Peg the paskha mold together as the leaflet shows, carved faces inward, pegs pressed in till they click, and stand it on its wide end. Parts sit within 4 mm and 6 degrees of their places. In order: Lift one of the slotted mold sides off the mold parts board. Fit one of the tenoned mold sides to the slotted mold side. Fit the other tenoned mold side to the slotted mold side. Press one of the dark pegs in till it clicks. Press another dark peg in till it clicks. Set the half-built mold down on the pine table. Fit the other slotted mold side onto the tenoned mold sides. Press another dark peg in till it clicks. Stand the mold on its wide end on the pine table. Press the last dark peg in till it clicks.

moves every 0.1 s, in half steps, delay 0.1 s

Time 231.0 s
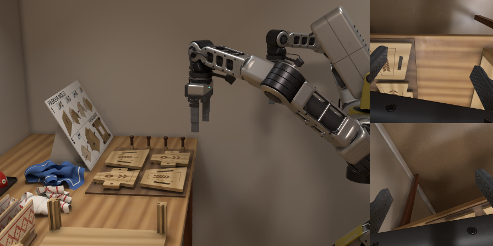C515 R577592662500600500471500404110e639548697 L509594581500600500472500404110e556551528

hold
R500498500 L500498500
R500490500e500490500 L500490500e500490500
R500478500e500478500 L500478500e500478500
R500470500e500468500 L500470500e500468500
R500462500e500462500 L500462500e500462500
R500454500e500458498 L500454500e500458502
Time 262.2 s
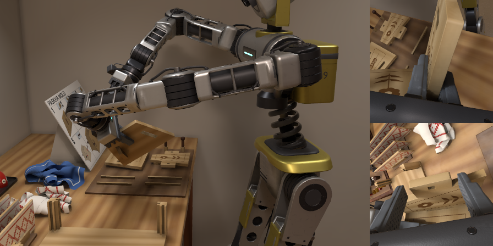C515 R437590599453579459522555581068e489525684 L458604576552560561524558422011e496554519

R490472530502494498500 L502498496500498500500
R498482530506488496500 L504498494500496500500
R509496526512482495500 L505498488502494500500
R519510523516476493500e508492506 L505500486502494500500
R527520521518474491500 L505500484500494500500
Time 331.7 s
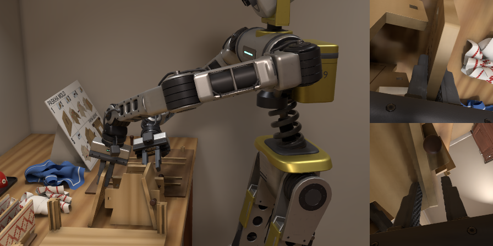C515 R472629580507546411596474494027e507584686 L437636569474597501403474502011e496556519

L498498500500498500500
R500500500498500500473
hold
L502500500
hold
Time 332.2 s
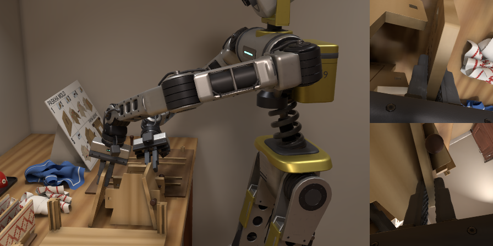C515 R472629580507545411596474494011e508584686 L437636569474597501403474501011e496556519

hold
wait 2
L502500498
L506500498
L508500498
L510500499500498500500
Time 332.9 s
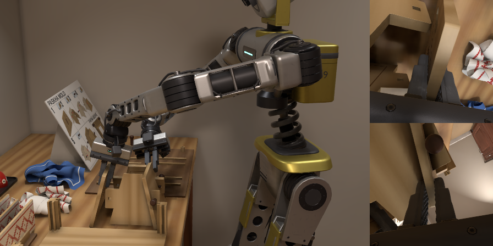C515 R472629580507545411596474494011e508584686 L438636569474597501403474501011e496556518

L512500499500496500500
L512500499
L510500497
L508500496500502500500
L508498498500506500500
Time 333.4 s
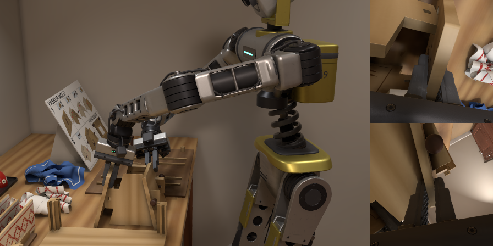C515 R472629580507545411596474494011e508584686 L441636568474597501403474499011e497555516

L506498500500508500500
L504500500500508500500
hold
hold
hold
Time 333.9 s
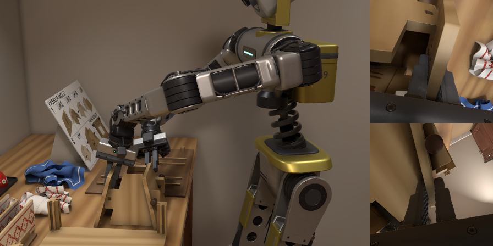C515 R472629580507545411596474494011e508584686 L442636568474597502404474504011e497555515

L502500500
L506500500500502500500
L512502499
L516502499500502500500
L520502501e500492492
L522502499500502498500e501488490
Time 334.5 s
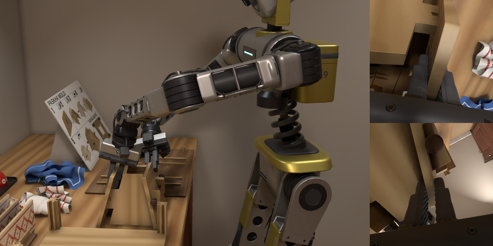C515 R472629580507545411596474494011e508584686 L445636568473596502404473506011e497555513

L522502499e503492488
L520502499
L516502499
L512502499
hold
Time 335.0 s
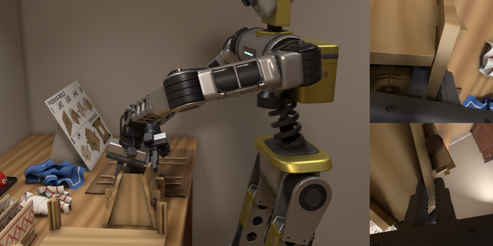C515 R472629580507545411597474494011e508584687 L449636568473596502404473507011e497553511

hold
L502502500
hold
R500500500500500500517
hold
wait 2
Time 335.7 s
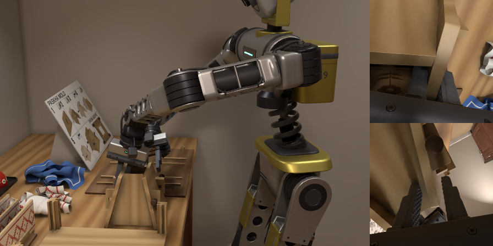C515 R472629580507545411597474494028e508584687 L450636568474596502404474507011e498553510

hold
R500496508
R499490520
R496484536502500500500
R495482550504498500503 L500504500
R495484566508494502500
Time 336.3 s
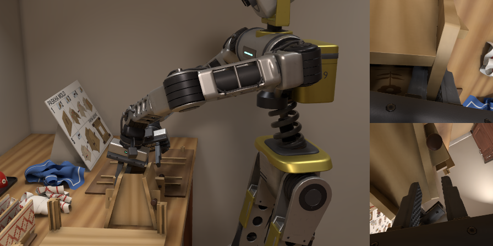C515 R472626586507546411597475494028e509582690 L450636568474596502404474507011e498553510

R494490580514490507500 L500504500500500500500
R491496592520486509500
R489502602523484511500
R489506606527484513500
R489506606529482514503
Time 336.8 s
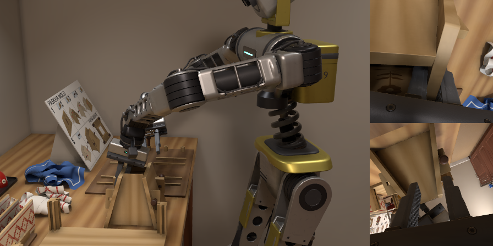C515 R470625610512561422599483501031e513570700 L450636568474596502404474507011e498553510

R488504608527482511500
R488504608527482511500
R488504608529482514500
R486504607529482514500
R486506607527484511500
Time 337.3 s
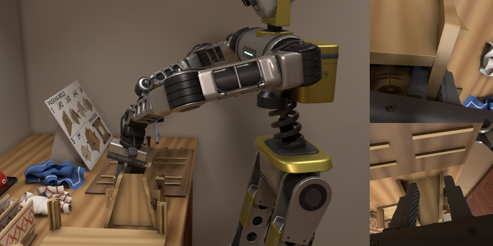C515 R467626642514583446599494516034e518558707 L450636568474596502404473507011e498553510

R488506608527484511503
R486506609529482514500
R486508609529482514500
R486512609527482513500
R486512607527482513500
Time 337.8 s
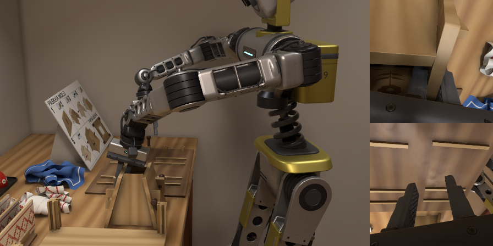C515 R464628669511594468596499530037e521552710 L450636568474596502404473507011e498553510

R486514607529484512500
R487516605529484512500
R487516601525484511500
R487516591523486511500
R488514569520488509500
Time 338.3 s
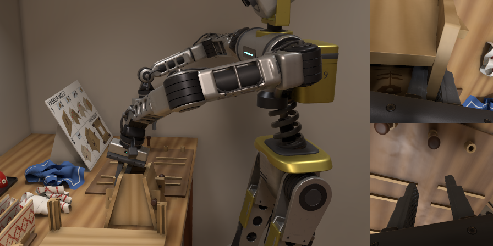C515 R460632698503600494590500544037e524549711 L450636568474596502404473507011e498553510

R494510546512492507500
R497504522506496504500
hold
hold
R500508500500502500500
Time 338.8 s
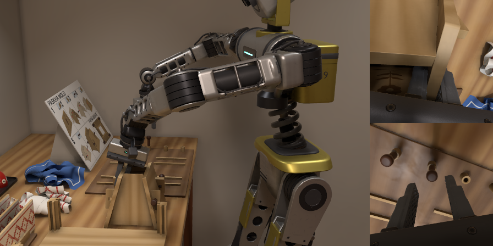C515 R459633706499600502587500549037e525549712 L450636568474596502404473507011e498553510

R500518500
R500528498
R500534498
R500534500502500500500
R500530502
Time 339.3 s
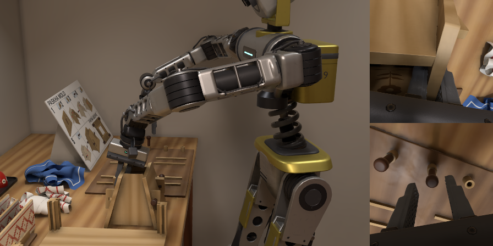C515 R459640706499600502588500548037e524551711 L450636568474596502404473507011e498553510

R500520500
R500512498
R500506500
hold
hold
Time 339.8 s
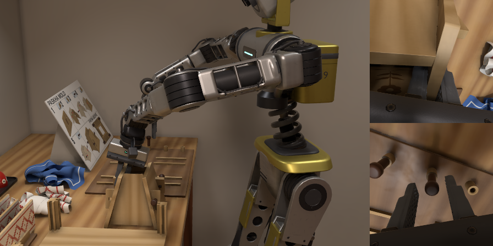C515 R459644706499600503588500548037e523554710 L450636568474596502404473507011e498553510

R500500500500500500463
hold
hold
hold
R500498500
R500492500
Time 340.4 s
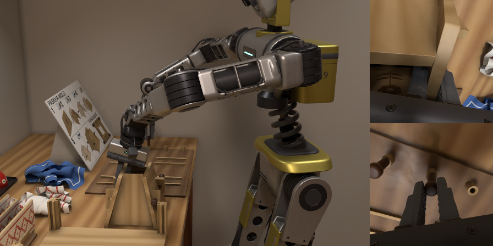C515 R459644706498600503588500548016e523554710 L450636568474596502404473507011e498553510

R500484500
R500474500
R500464500
R498460500
R498462500
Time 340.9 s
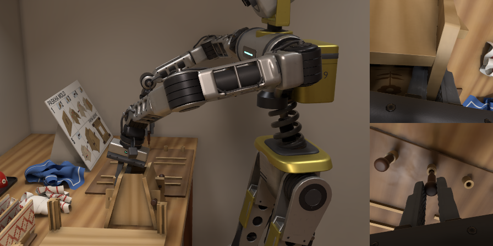C515 R459637706498600503588500548016e524551711 L450636568473596502404473507011e498553510

R500470498
R500480500
hold
R500498500
hold
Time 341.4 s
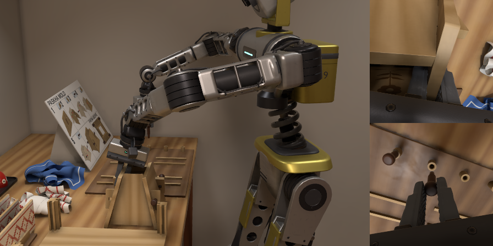C515 R459631706498600503588500548016e526548712 L450636568473596502404473507011e498553510

hold
R497502486494500502500
R494502468488498503500
R489504443480496505500
R486504425472494507500
R486504415466492508500
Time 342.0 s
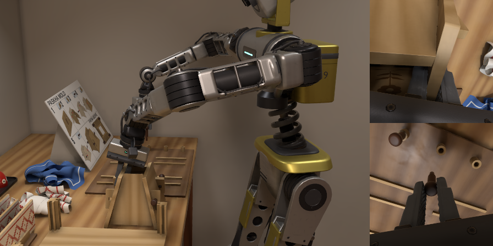C515 R457632695495599488586510550016e525549712 L450636568473596502404473507011e498553510

R486504413465490510500
R484502415465492510500
R484500415464492508500
R484500415464492508500
R484500417463492510500
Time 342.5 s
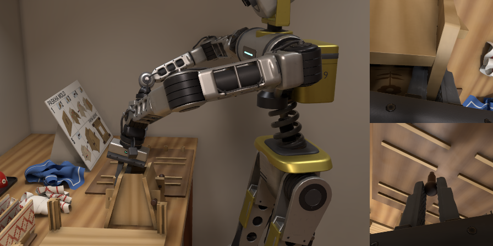C515 R453632674489591459581532550016e524552711 L450636568473596502404473507011e498553510

R486500415463492510500
R486498413463492510500
R487500411465492510500
R485500409465492510500
R485502405466492508500e477548473
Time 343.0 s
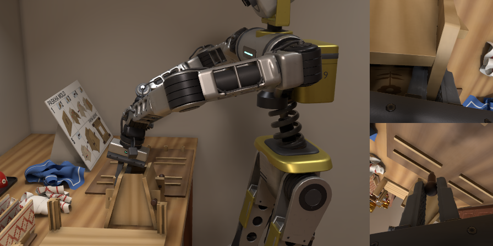C515 R449632648486568428572557540016e519564706 L450636568473596502404473507011e498553510

R485502401466492508500
R485502397465492510500
R488504393465492510500
R488504393468492508500
R489508397472492507500
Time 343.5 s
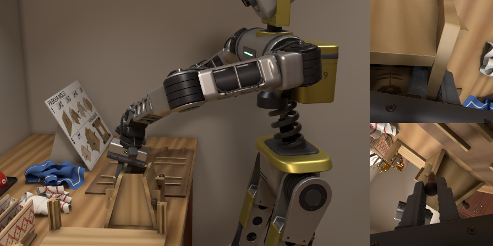C515 R445633619488541409564573524016e513580694 L450636568473596502404473507011e498553510

R493508406476494507500
R496508418482498505500
R501512436490500503500
R506512452
R508510466
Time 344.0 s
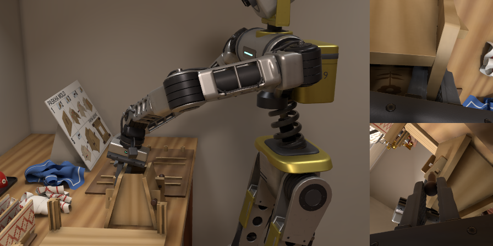C515 R445635600489527404560578515016e509590682 L450636568473596502404473507011e498553510

R505506478
R503502490
hold
hold
R498500500
hold
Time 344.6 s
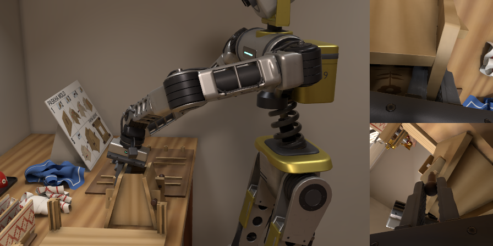C515 R446636596489527404560578515016e509591680 L450636568473596502404473507011e498553510

hold
R502502498
R504502496
R506502494500498500500
R506502494
R504502492
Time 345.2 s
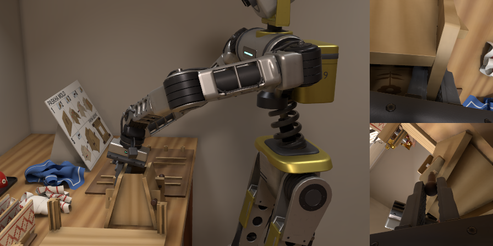C515 R446636595490527404560578516016e509591680 L450636568473596502404473507011e498553510

R503504490
R501504490
R499502490
R499502490
R500504492
